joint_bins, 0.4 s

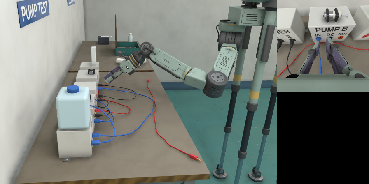R joints -73 66 78 113 141 68 -40, 852 153 77, 78 6 -62, 7 -100 0, 20. Torso joints 569. Base. Camera 668 1424 512, 2 -93 -36, -100 -3 2

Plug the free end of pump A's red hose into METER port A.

146 145 120 115 70 129 172 42 128 128 128 128
